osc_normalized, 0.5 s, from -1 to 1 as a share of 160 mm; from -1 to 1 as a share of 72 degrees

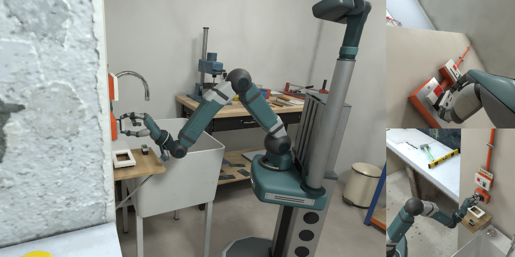R 658 249 151, 94 34 0, -1 4 100, 25, tips 15 20 124, 15 74 125, 7 44 64. Base. Camera 290 1027 437, 14 -93 -33, -98 -16 6

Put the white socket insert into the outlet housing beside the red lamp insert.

[0.066, 0.059, -0.003, 0.002, 0.006, 0.007, 0.80, 0.000, 0.000, 0.000, 0.000, 0.000, 0.000, 0.000, 0.000, 0.000, 0.000, 0.000, 0.000]
